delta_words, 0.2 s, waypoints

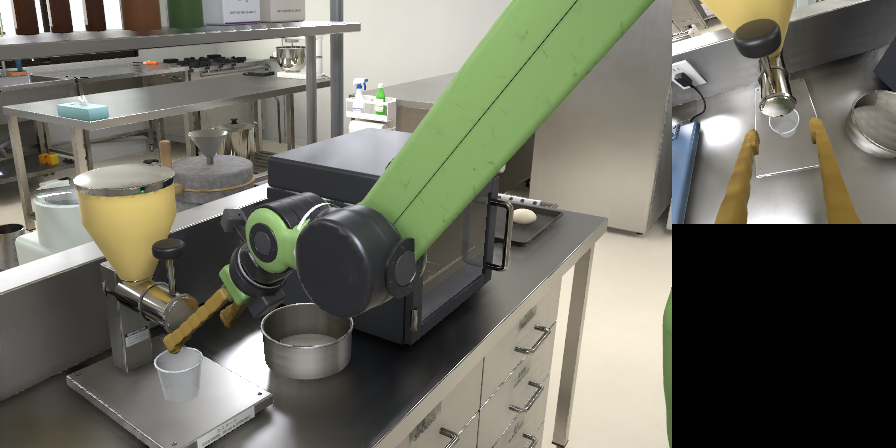R -182 424 779, -52 71 47, 66 0 75, 77. Camera 577, 0 33 94, 100 0 0

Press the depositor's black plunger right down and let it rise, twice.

R right 7 up 53 near 6 tipaway 0 close 36
